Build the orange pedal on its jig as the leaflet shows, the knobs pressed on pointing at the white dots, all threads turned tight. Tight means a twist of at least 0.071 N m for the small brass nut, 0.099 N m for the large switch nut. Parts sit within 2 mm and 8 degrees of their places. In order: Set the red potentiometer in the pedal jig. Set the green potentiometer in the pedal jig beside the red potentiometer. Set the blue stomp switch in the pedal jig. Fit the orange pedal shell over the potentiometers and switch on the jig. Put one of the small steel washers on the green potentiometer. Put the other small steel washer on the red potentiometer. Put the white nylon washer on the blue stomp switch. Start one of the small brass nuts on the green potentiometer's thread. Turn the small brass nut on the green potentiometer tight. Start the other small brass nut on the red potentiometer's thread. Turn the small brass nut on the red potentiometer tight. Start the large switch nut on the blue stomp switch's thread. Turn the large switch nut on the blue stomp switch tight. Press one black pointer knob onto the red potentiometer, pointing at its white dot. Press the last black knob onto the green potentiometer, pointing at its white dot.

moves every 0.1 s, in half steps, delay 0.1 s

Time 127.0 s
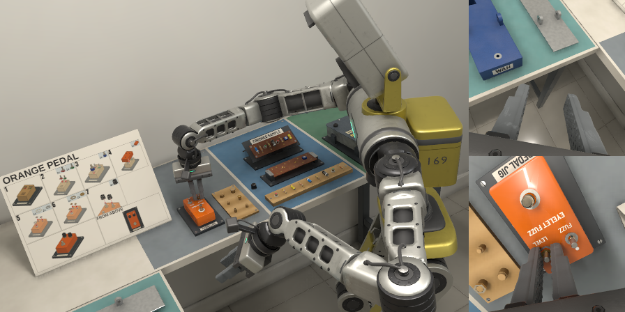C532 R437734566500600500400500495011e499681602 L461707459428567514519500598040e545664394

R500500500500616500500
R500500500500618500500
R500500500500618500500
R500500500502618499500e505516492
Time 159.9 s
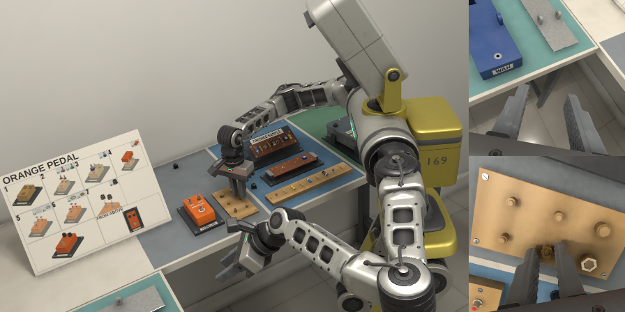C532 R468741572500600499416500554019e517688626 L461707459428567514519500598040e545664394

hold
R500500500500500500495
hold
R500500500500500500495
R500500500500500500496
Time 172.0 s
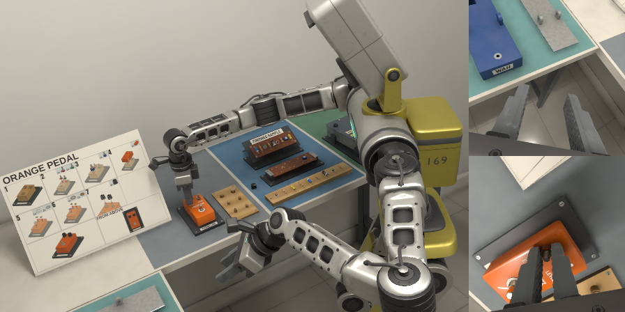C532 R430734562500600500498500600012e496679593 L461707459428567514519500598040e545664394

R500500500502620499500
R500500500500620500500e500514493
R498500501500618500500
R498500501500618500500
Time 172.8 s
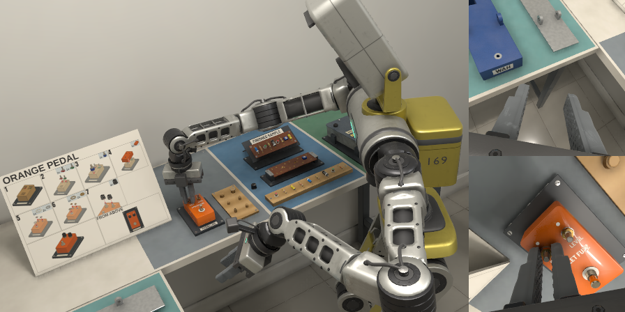C532 R430734562500600499598500480012e497682591 L461707459428567514519500598040e545664394

R500500500502520499506
R500500500500430500500
R500502500500388500500
R500500500500382500500
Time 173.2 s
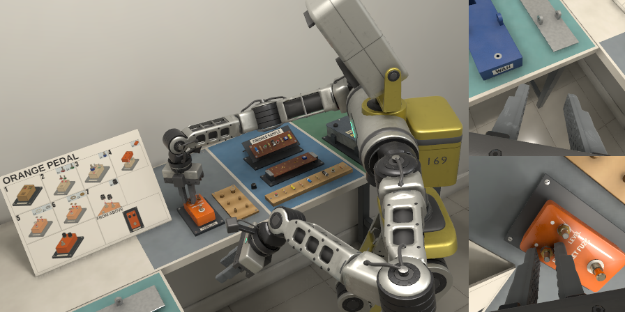C532 R430734562500600500599500485018e497682590 L461707459428567514519500598040e545664394

R500500500500382500500
R500500500498380501500
R500500500500380500500
R500500500500382500500
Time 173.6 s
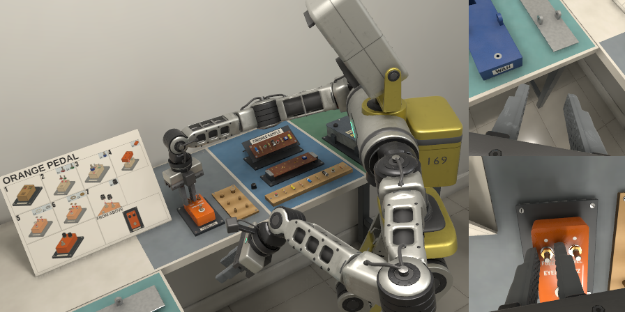C532 R430734562500600500573500568018e496681592 L461707459428567514519500598040e545664394

R500500500500382500500
R500500500500382500500
R500500500500382500500
R500500500500382500500
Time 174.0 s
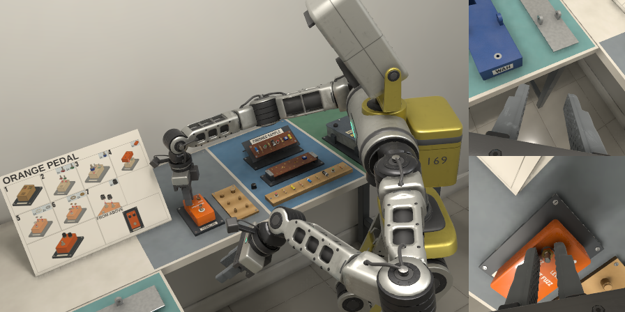C532 R430734562500600500505500600018e496679592 L461707459428567514519500598040e545664394

R500500500500382500500
R500500500500380500500e499502498
R498498501500380500500
R500500500499382498500
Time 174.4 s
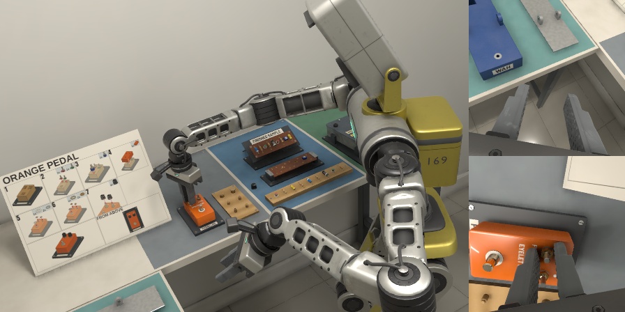C532 R430734562500600500418500557018e496678592 L461707459428567514519500598040e545664394

R500500500500382500500
R500500500500382500500
R500500500500382500500
R500500500500380500500
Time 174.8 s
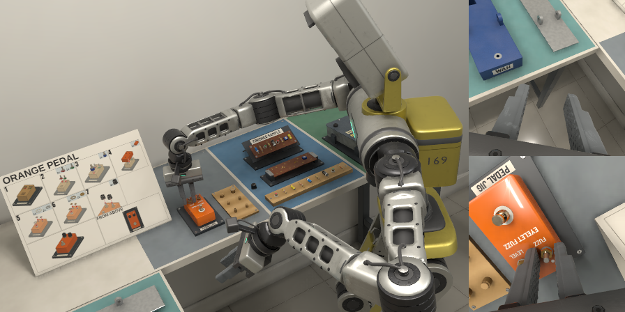C532 R430734562500600500404500473018e496677593 L461707459428567514519500598040e545664394

R500500500500380500500
R500500500500382500500
R500500500500382500500
R500500500500390500500
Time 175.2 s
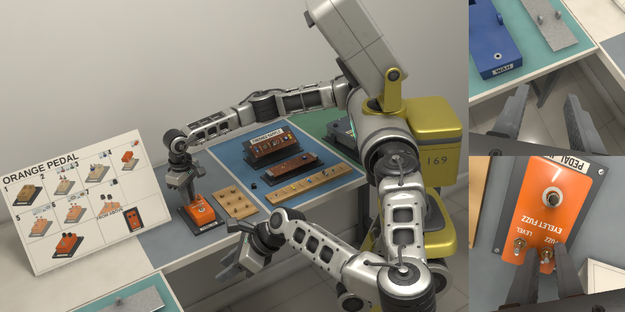C532 R430734562500600500461500408018e496676593 L461707459428567514519500598040e545664394

R500500500500430500500
hold
hold
hold
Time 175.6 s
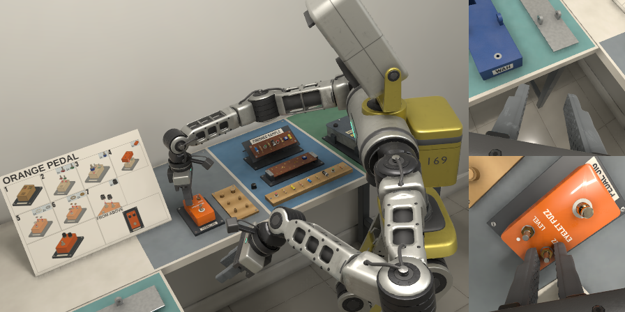C532 R430734562500600500502500400018e496675593 L461707459428567514519500598040e545664394

R500500500500550500495
R500500500500600500500
R500500500500616500496
R500500500499618498500
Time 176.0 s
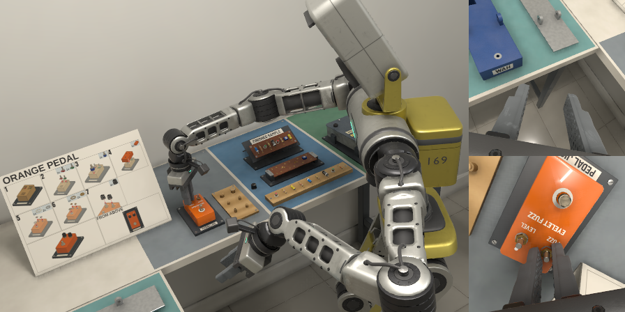C532 R430734562500600500456500410011e496675593 L461707459428567514519500598040e545664394

R500500500500620500500
R500500500500618500500e501512497
R500500500500618500497
R500500500500618500500
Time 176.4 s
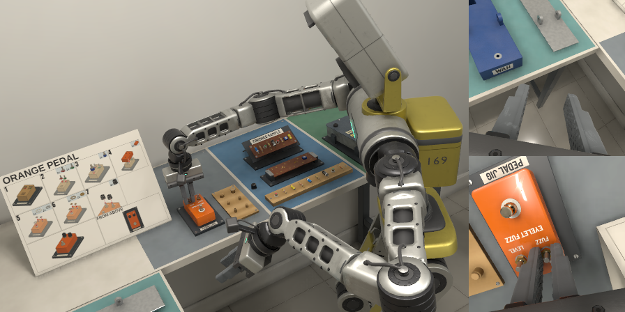C532 R430734562500600500403500477011e496677593 L461708459428567514519500598040e545664394

R500500500500618500500
R500500500500620500500
R499500498500620500500
R499500498500618500500
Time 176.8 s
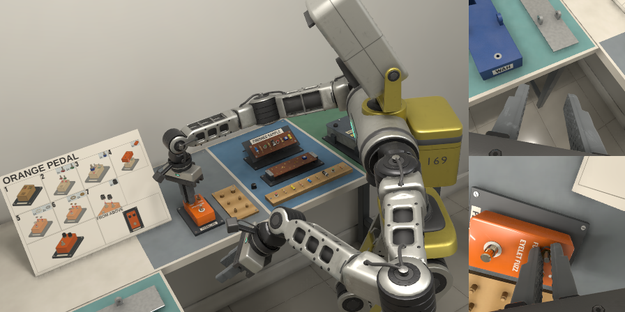C532 R430734562501600500421501562011e496678592 L461707459428567514519500598040e545664394

R500500500501618502500
R500500500501618502500
R500500500500620500500
R500500500500620500500
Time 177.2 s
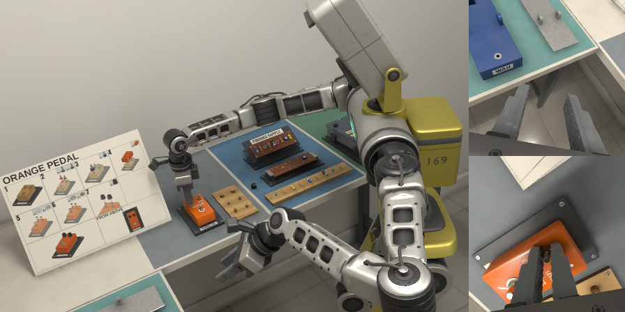C532 R430734562500600500498500600011e496679592 L461707459428567514519500598040e545664394

R500502500500618500500
R500500500500618500500
R498500501500618500500e503512493
R498500501500618500500
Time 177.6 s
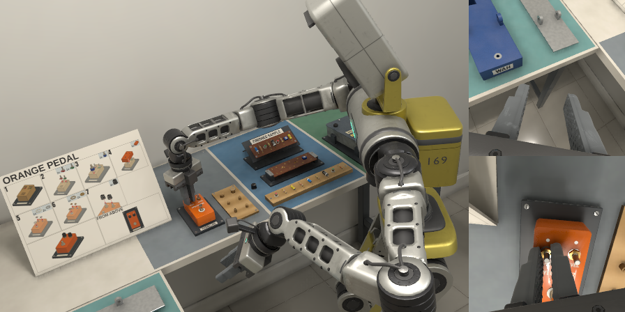C532 R430734562500600500569500572011e496680592 L461707459428567514519500598040e545664394

R500500500500620500500
R500500500500620500500
R500500500500618500500
R500500500500602500507
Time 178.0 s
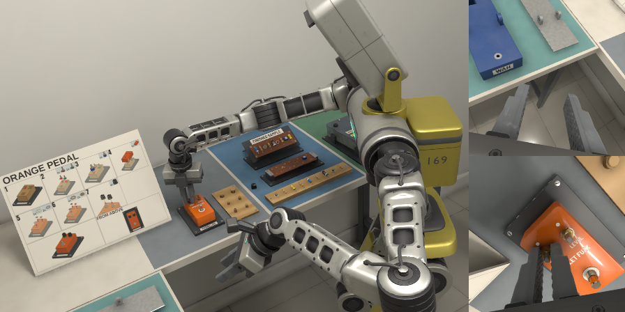C532 R430734562500600500598500480011e497682591 L461708459428567514519500598040e545664394

R500500500500520500500
R500502500500430500500
R500500500500390500500
R500500500500382500500
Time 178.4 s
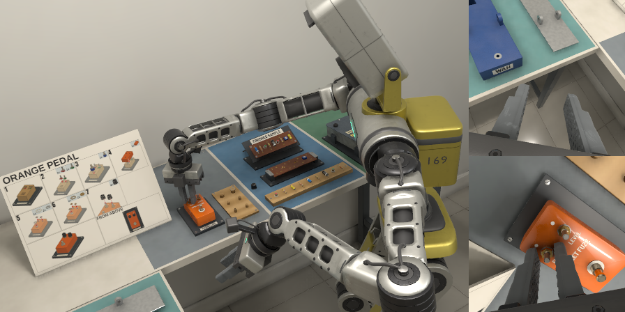C532 R430734562500600500599500485018e497682591 L461707459428567514519500598040e545664394

R500500500500380500500
R500500500500382500500
R500500500500382500500
R500500500500382500500
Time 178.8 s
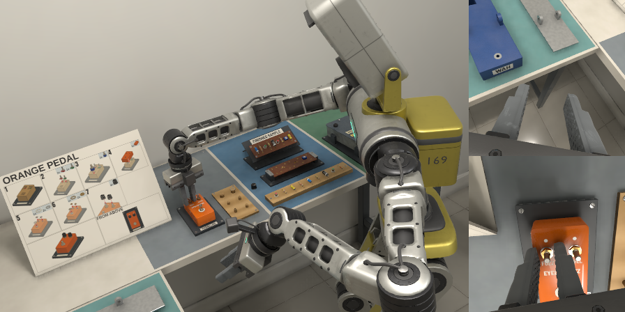C532 R430734562500600500574500567018e496680591 L461707459428567514519500598040e545664394

R500500500500382500500
R500500500500380500500
R500500500500380500500
R500500500500382500500e501502502
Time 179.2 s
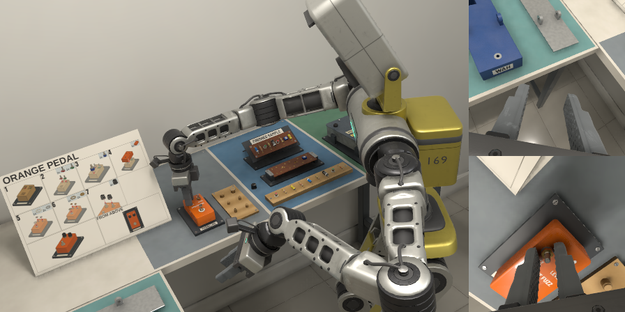C532 R430734562500600500493500600018e496679592 L461707459428567514519500598040e545664394

R500500500500382500500
R500500500500382500500
R498498501500382500500
R500500500499380498500
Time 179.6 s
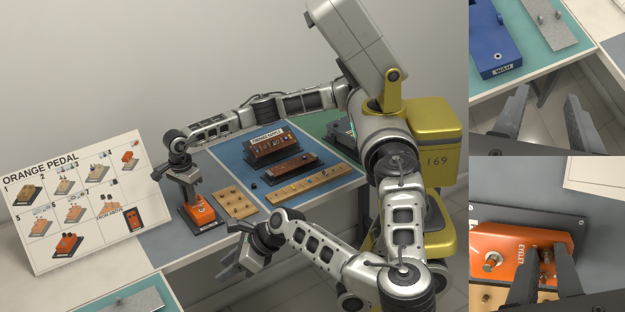C532 R430734562500600500425500566018e496678592 L461707459428567514519500598040e545664394

R500500500499380498500
R500500500500382500500
R500500500500382500500
R500500500500382500500
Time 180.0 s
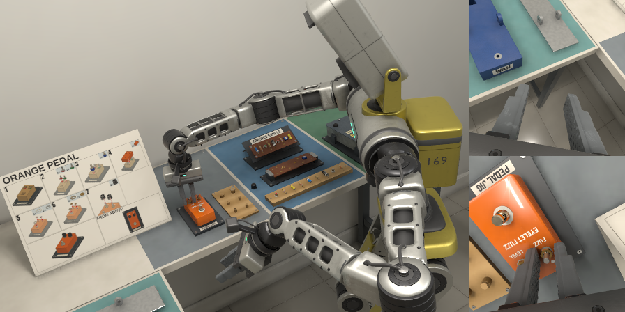C532 R430734562500600501404500472018e496677592 L461707459428567514519500598040e545664394

R500500500500382500500
R500500500500382500500
R500500500499380498500
R500500500499388498500
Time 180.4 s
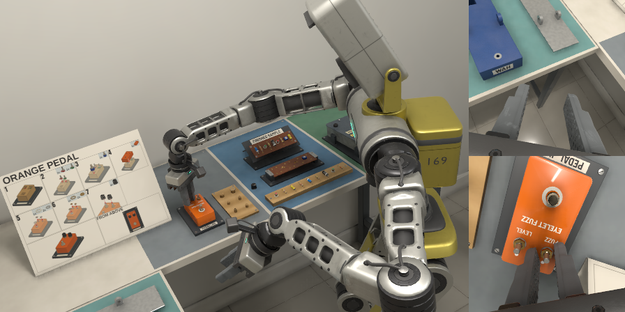C532 R430734562500600500451500413018e495676593 L461707459428567514519500598040e545664394

R500500500500432500500
R500500500500476500500
R500500500500496500500
hold
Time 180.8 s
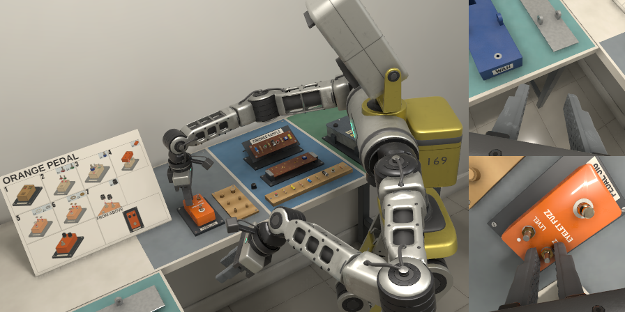C532 R430734562500600500502500400018e495675593 L461707459428567514519500598040e545664394

R500500500500508500495
R500500500500550500500
R500500500500594500497
R500500500500614500500
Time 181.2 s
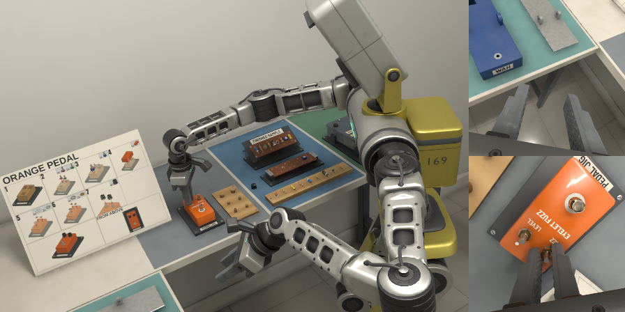C532 R430734562500600500477500403012e495675593 L461707459428567514519500598040e545664394

R500500500500618500497
R500500500500620500497e502514496
R500500500500620500497
R500500500500618500497
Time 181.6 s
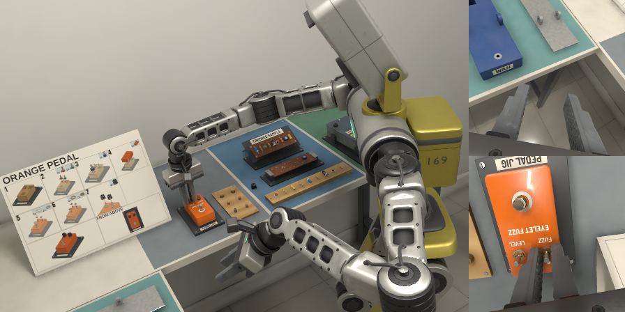C532 R430734562500600500410500457012e496677593 L461707459428567514519500598040e545664394

R500500500500618500497
R500500500500618500500
R500500500500618500500
R499500498500620500500
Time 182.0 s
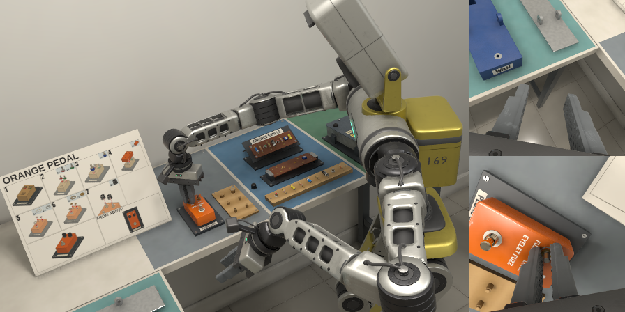C532 R430734562500600500405501532011e496678592 L461707459428567514519500598040e545664394

R499500498500620500500
R500500500500618500500
R500500500500618500500
R500500500500618500500
